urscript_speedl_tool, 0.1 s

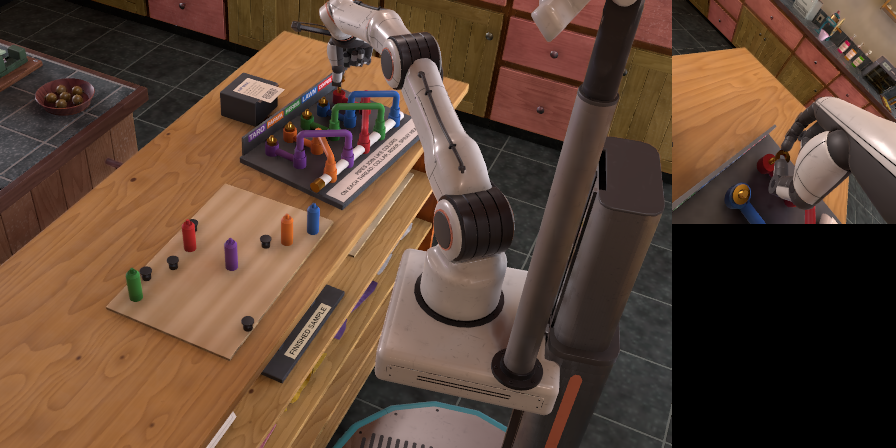R 66 1146 1913, 1 100 0, 24 -1 97, 7, tips 25 46 155, 26 84 157, 9 64 89, -15 61 79, -31 60 72. Base. Camera 1234, 3 65 76, 100 -5 0

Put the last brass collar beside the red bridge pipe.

speedl(in_tool([0.001, 0.004, 0.024, 0.00, 0.00, 0.00]), a=5)
rq_move(255)
set_thumb([0.000, 0.000, 0.000])
set_index([0.000, 0.000, 0.000])
set_middle([0.000, 0.000, 0.000])
set_ring([0.000, 0.000, 0.000])
set_little([0.000, 0.000, 0.000])
set_base([0.000, 0.000, 0.00])
